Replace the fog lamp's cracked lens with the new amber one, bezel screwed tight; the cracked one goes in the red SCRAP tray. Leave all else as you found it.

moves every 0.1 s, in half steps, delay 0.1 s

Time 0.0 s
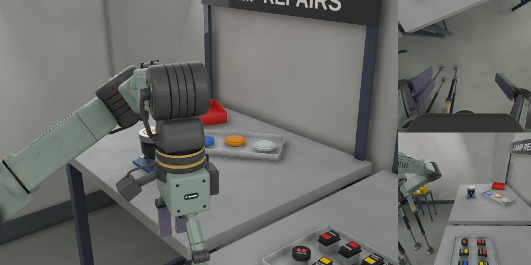C522 R491603396500600500531500405120e462568477

hold
B500501500
B501504500
B502507500
B503511500
B504515500
B505518500
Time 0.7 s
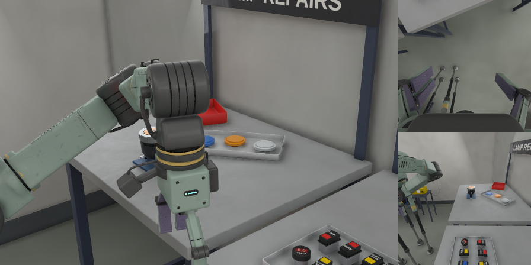C522 R491603399500600500531500405120e462568480

B506521500
B507524500
B508527500
B509530500
B509533500
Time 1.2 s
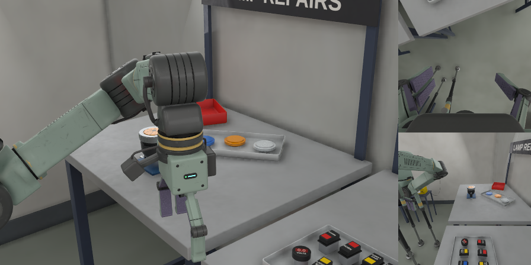C522 R490603412500600500531500405120e462568493

B510535500
B511538500
B511540500
B511541500
B512541500
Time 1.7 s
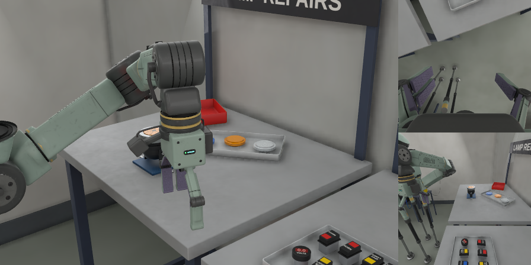C522 R490603432500600500531500405120e461568514

B512542501
B512543501
B513544500
B513545500
B512544500
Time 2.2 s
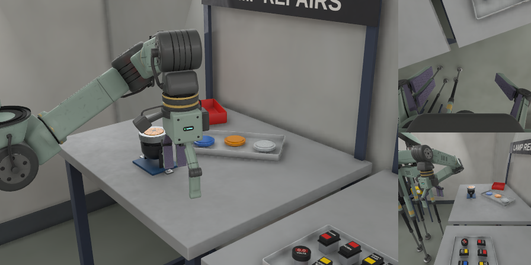C522 R489603457500600500531500405120e460568538

B512544500
B512543500
B512541500
B512540500
B511539500
